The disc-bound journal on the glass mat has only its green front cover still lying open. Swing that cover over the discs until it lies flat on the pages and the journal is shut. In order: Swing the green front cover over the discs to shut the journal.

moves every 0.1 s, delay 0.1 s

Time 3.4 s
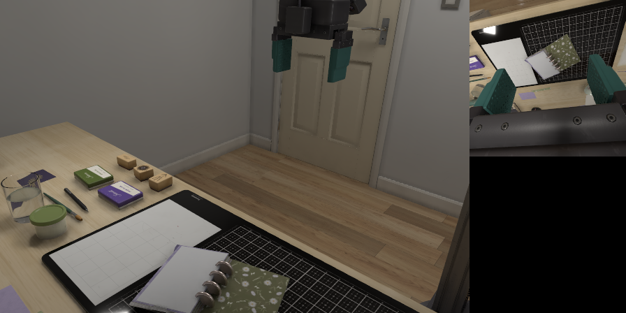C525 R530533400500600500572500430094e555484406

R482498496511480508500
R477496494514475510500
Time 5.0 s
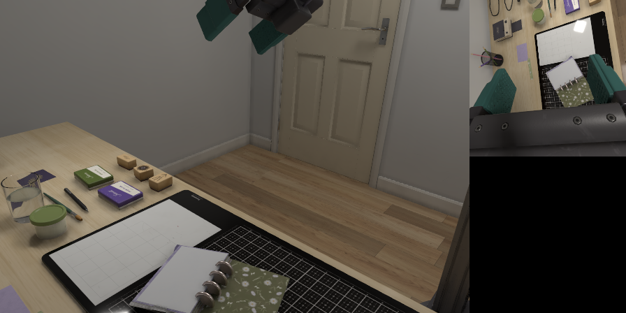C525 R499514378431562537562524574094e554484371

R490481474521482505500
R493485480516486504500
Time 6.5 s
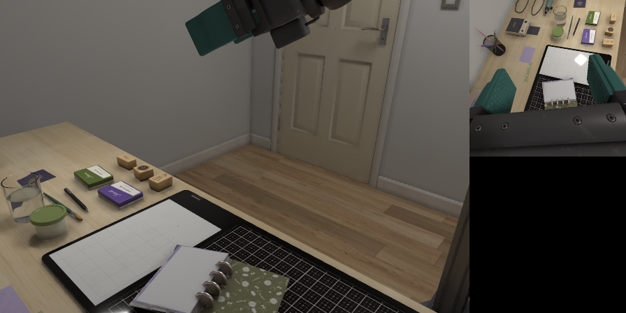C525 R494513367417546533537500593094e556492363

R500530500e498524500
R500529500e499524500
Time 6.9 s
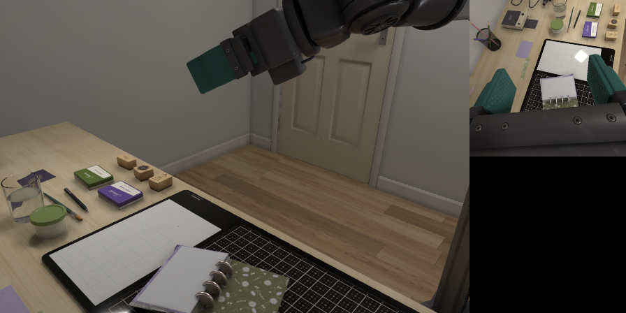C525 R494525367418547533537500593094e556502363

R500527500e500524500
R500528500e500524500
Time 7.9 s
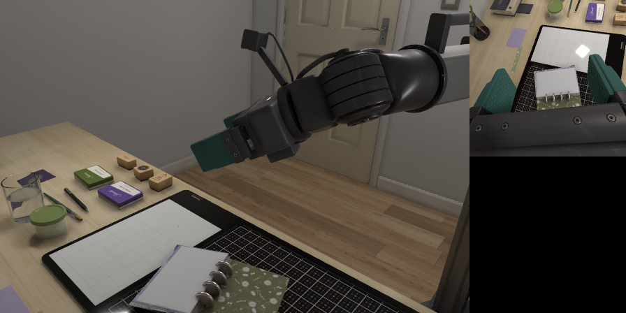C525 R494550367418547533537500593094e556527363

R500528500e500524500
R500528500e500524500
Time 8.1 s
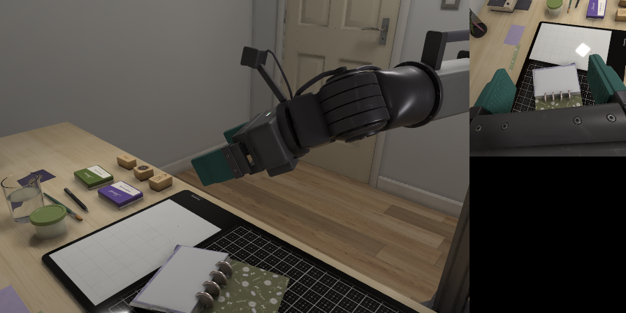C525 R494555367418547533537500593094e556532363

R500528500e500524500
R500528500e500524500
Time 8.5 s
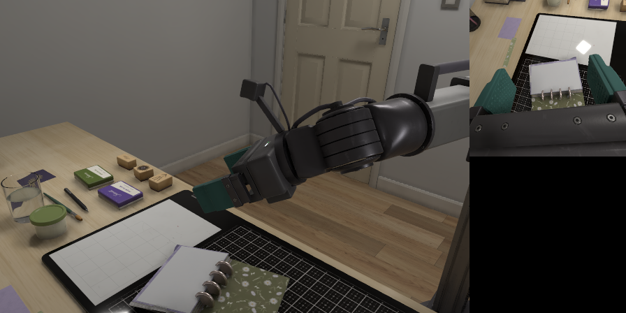C525 R494564367418548533537500593094e556542363

R500528500e500524500
R500527500e500524500
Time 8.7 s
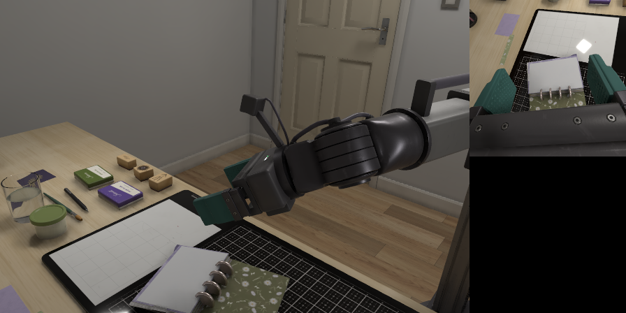C525 R494569367418547533537500593094e556547363

R500526500e500524500
R500526500e500524500
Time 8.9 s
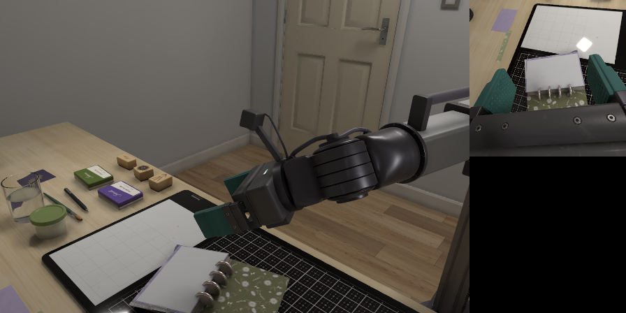C525 R494575367418548533537500593094e556552363

R500527500e500524500
R500527500e500524500
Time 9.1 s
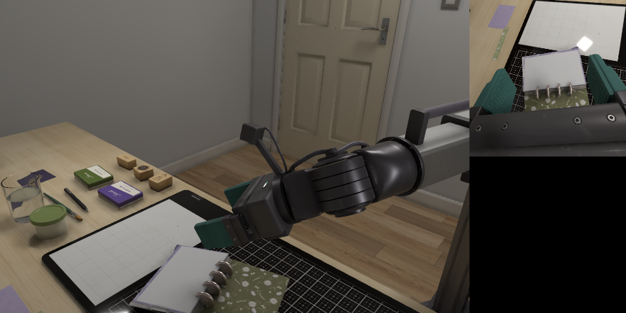C525 R494580367418547533537500593094e556557363

R500528500e500524500
R500527500e500524500
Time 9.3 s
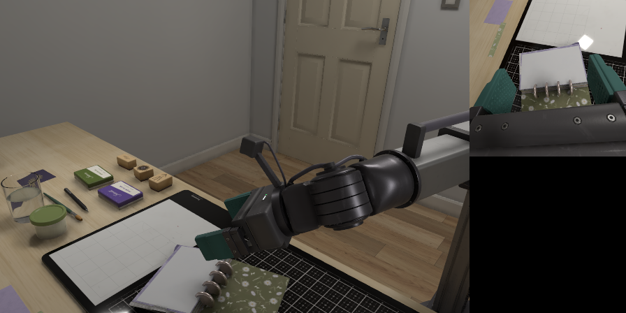C525 R494585367418547533537500593094e556562363

R500526500e500524500
R500523500e501524499
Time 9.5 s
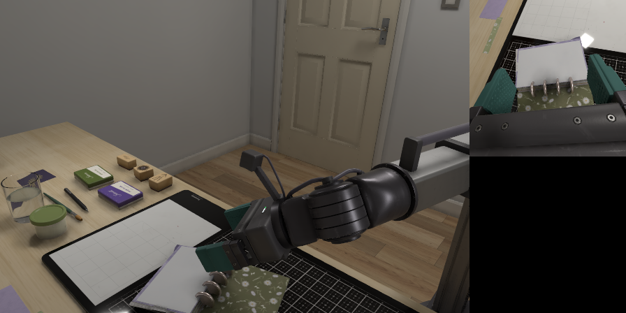C525 R494589367418547533537500593094e556567363

R500519500e501522499
R500514500e501516499
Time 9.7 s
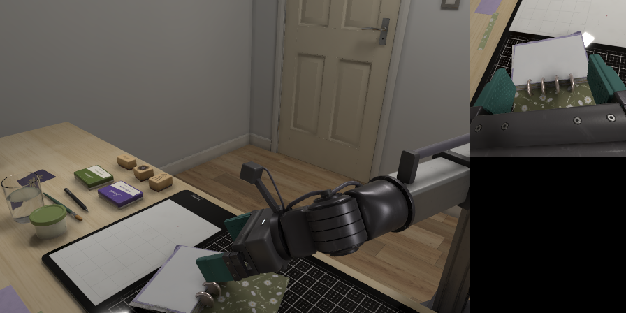C525 R494595367418547533537500593094e556572363

R500509500e500510500
R500505500e500506499
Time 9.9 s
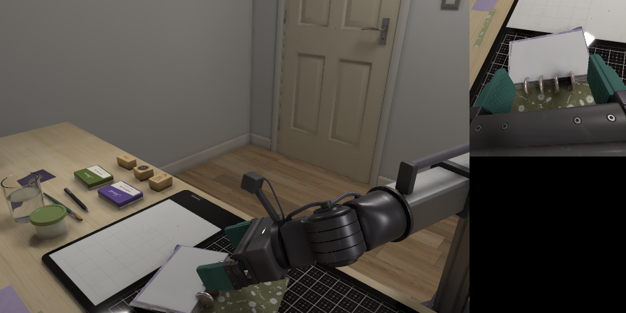C525 R494597367417546533537500593094e556576363

hold
hold
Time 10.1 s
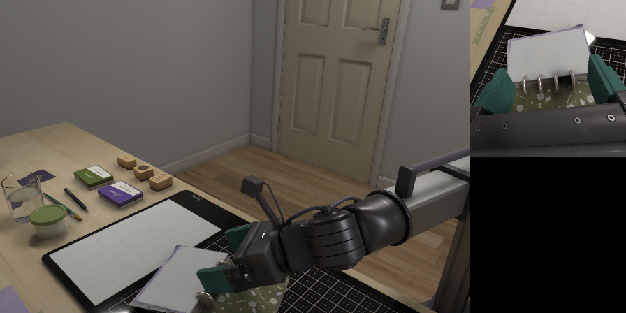C525 R494599367417546533537500593094e556577363

R500500500
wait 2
R497506498499500497500
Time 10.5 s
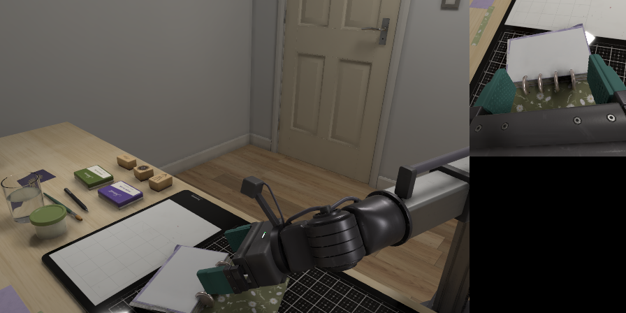C525 R494599367417546533537500593094e556577363

R494511496498501494500
R494514496497501492500
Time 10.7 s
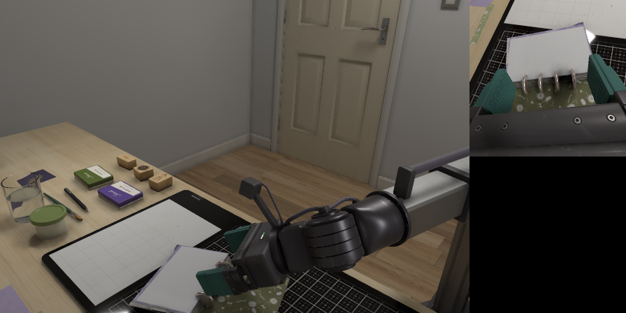C525 R493601366419548533537500593094e555577363

R497512498496500492500
R499510500497500493500
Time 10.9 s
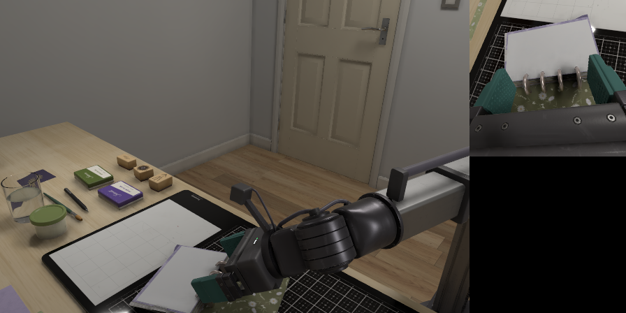C525 R492603366422553532538500593094e553577362

R500508500498500494483
R500505500
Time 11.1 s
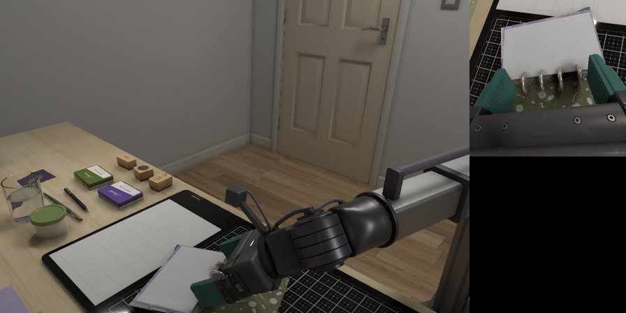C525 R492605366424557531538500593094e551577363

R500502500499500498500
hold
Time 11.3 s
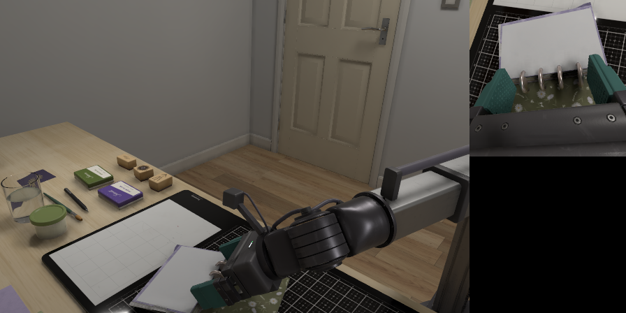C525 R492606366425559531538500593089e550577363

R500500500
hold
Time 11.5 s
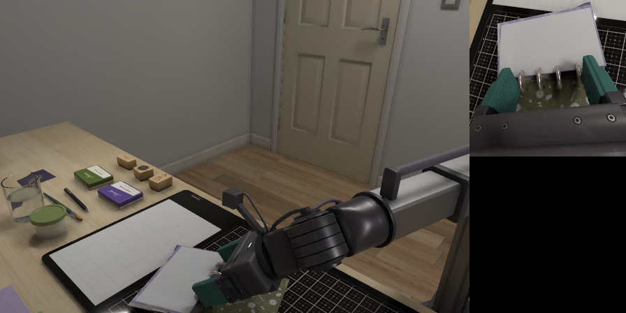C525 R492606366425559531538500593082e550577363

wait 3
R507500507
R514500515
R523500525
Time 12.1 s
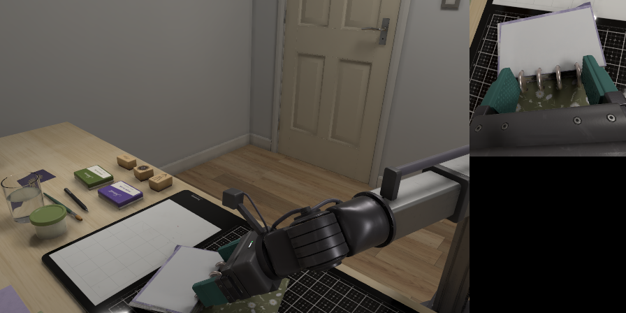C525 R493606366425559531538500593082e551577364

R528500530500501500500
R531500533
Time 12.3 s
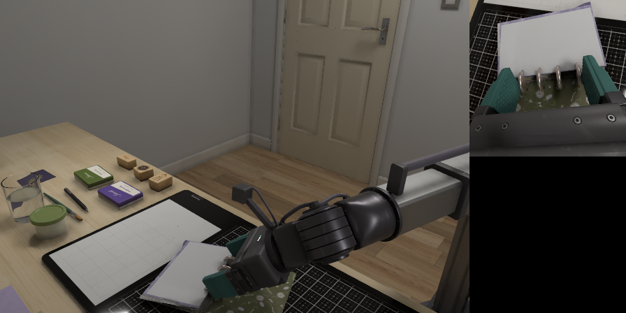C525 R497606371425559530538500593082e555577368

R532500533500502500500
R532500533
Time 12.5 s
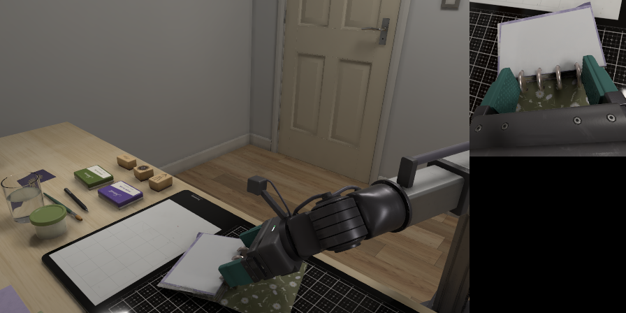C525 R503606377425559531538500592082e562577374

R530500532
R525500526
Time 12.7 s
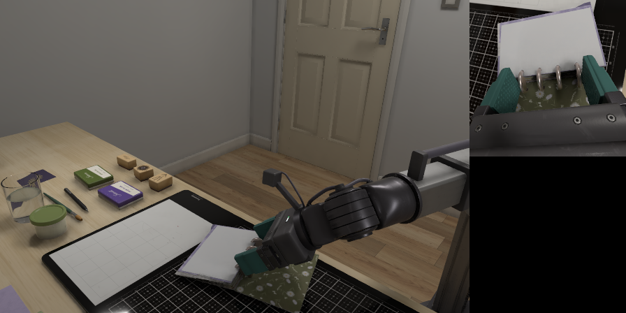C525 R510606384426559532539500592082e568577380

R519500520500501500513
R511500511
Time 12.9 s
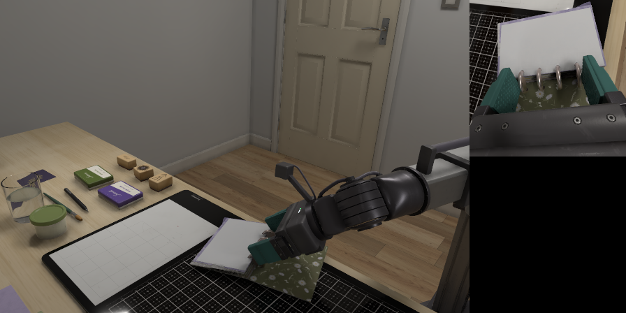C525 R515606390426559532539500592082e574577385

hold
R501500501
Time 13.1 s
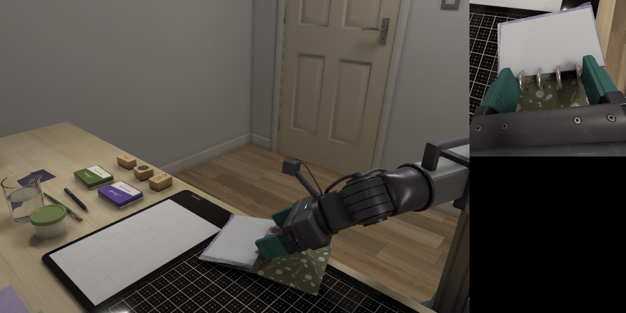C525 R518606392426559532540500592082e576577387

hold
hold
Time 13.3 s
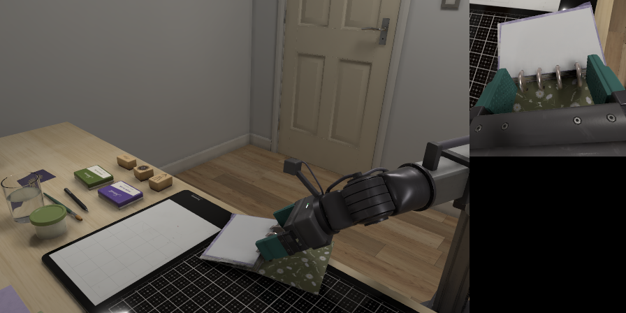C525 R518606393426559532540500592091e577577387

hold
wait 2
R508493495500499505500
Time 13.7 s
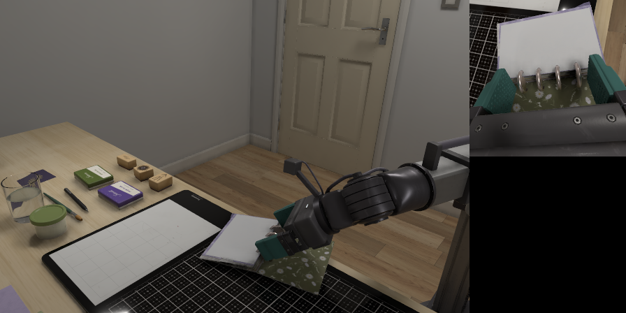C525 R518606393426559533540500592094e577577387

R517487489499498510500
R523488485491495512500
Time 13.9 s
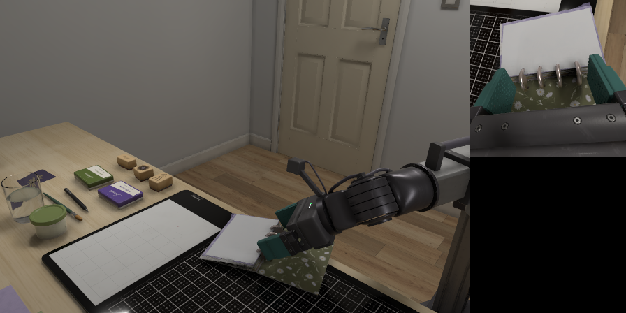C525 R520604391423556532539502592094e578577387

R522492482482492510500
R519496484476489508500
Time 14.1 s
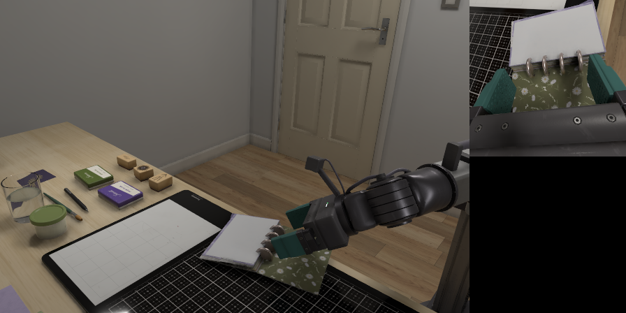C525 R524602388418552525536511593094e585577387

R516496487473488506500
R512496494473488504500
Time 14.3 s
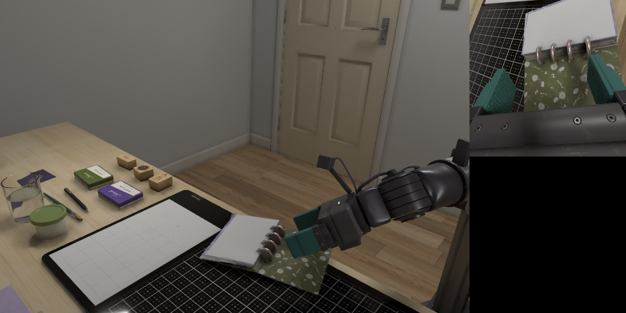C525 R528602385414550510527529592094e591577390

R510493500473489503500
R510492507472489501500
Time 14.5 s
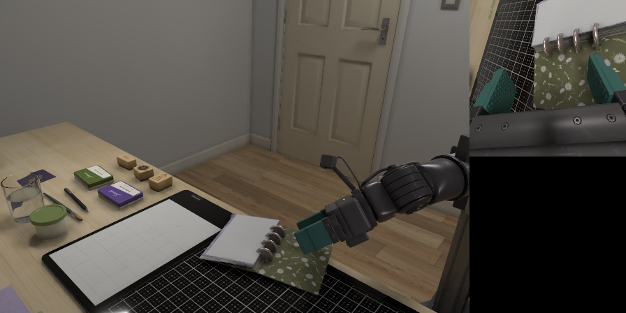C525 R530601384413548494519546587094e595577396

R510492513472489498500
R510494517473489495500
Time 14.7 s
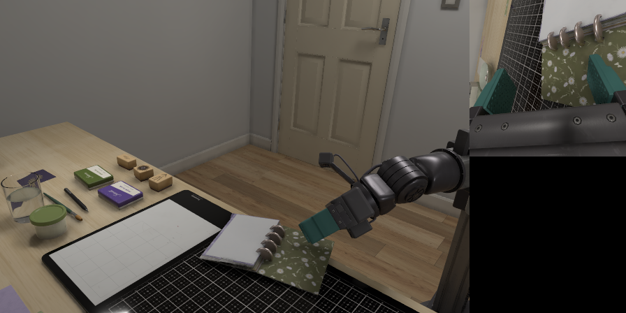C525 R533599386414545478513562577094e598577403

R511495518474489493500
R512497518475489490500
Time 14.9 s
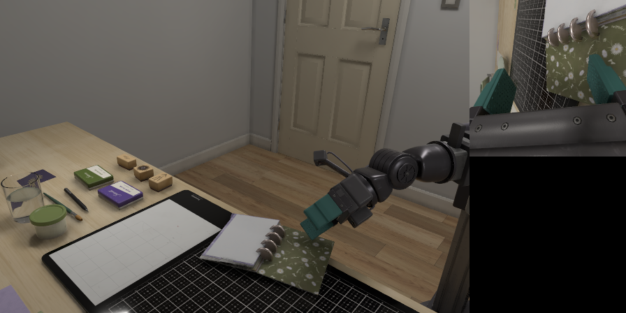C525 R535598389418544464511575566094e599577411

R513499518477488487500
R518506517485487484500
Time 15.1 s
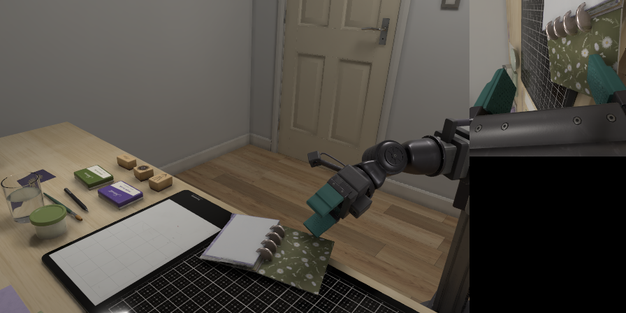C525 R537598393424542451512584553094e599577419

R522514513494486482500
R518525506507486483500
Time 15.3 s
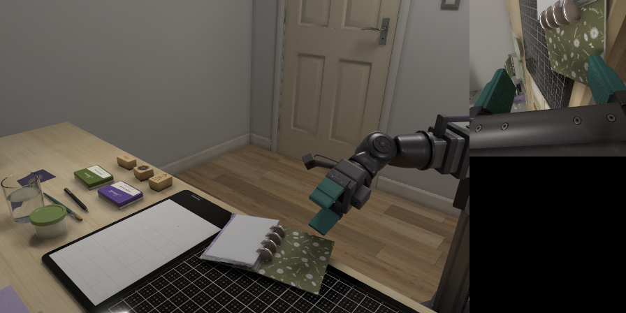C525 R541599396434545440517587547094e598577426

R508531499518487487500
R500529495521490491500
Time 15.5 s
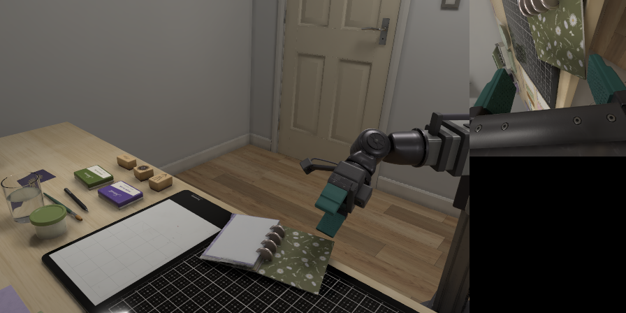C525 R544602397442552437520584550094e597577430

R498522494517493494500
R499512496510496496500
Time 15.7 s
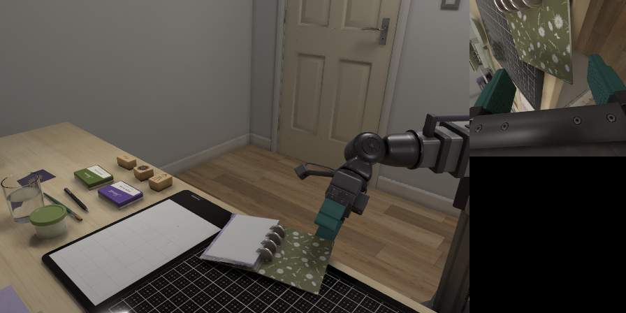C525 R544609396452566443521572566094e593577427

R499505499
R500501500
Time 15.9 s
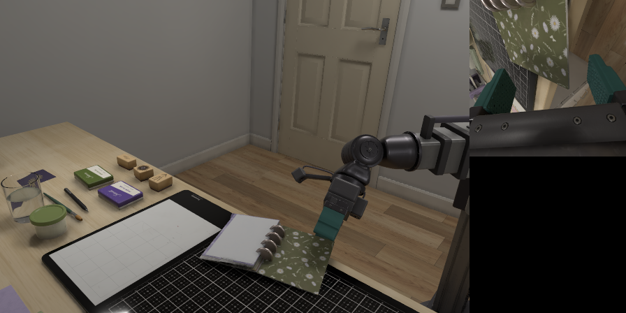C525 R544611396454570445521568570094e591577425

R500500500501500500500
hold
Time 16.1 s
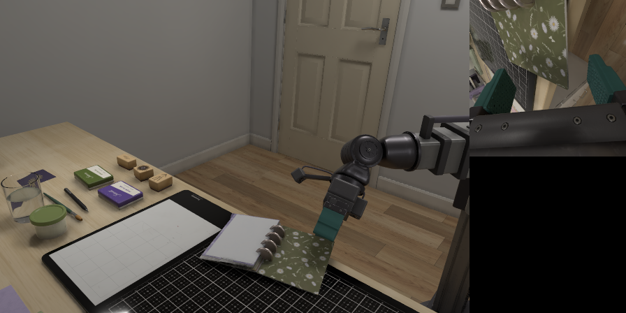C525 R544612396455571446521568570094e590577425

hold
R497501493
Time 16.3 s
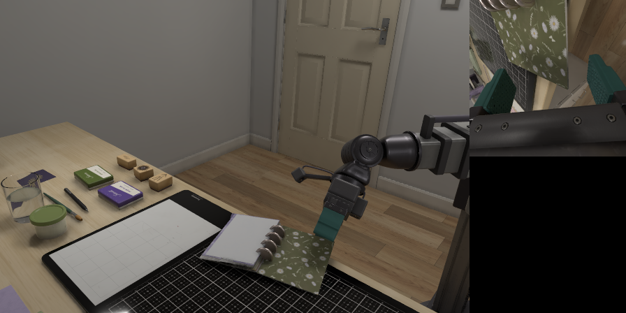C525 R544611396455571446521567571094e591577425

R494501486
R493498484498501500500
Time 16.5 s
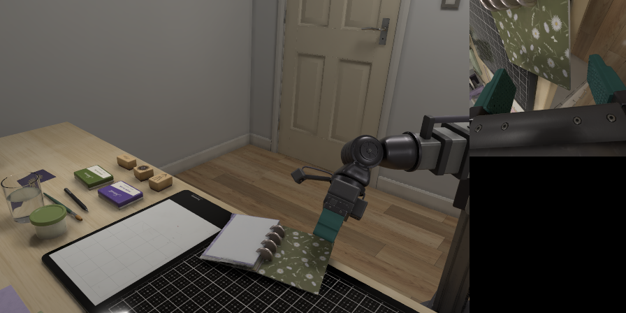C525 R543612395455571446521567571094e590577424

R494494487495503500500
R496490493490505501500
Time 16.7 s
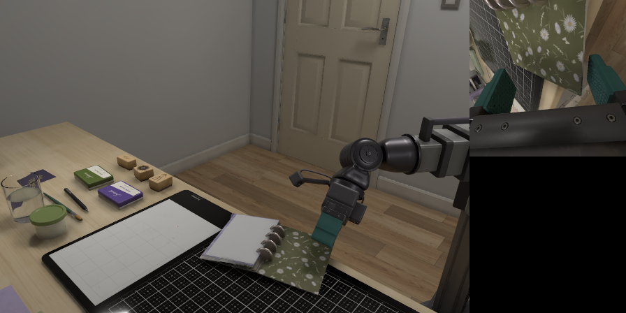C525 R542611391454570445521569570094e589577421

R497486499486507501500
R497482505482509500500
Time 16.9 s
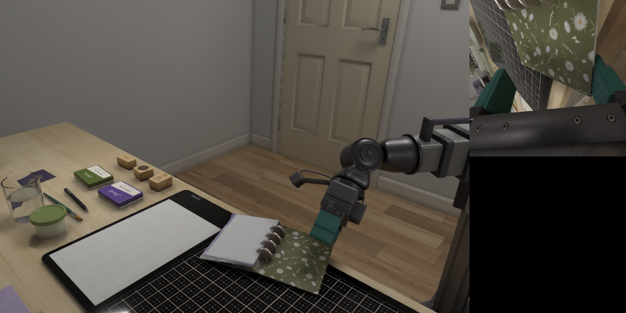C525 R541609390452566442524574563094e589577421

R496479506479510497500
R495478508476510494500
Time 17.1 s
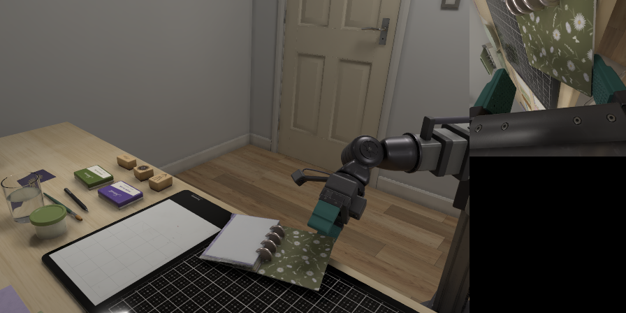C525 R540606391448558437528581552094e590577423

R494478510474510491489
R493481511475509488500
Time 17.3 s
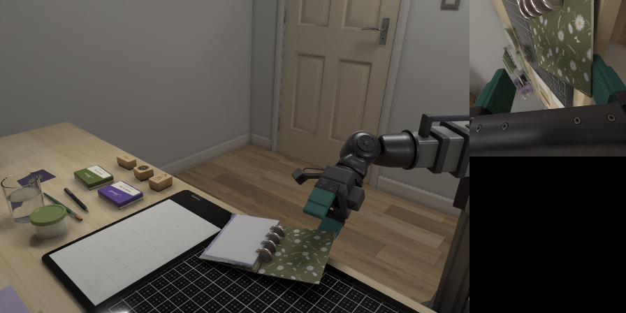C525 R539601392446550432535587535094e590577426

R492484511475507485478
R492487510476506482500
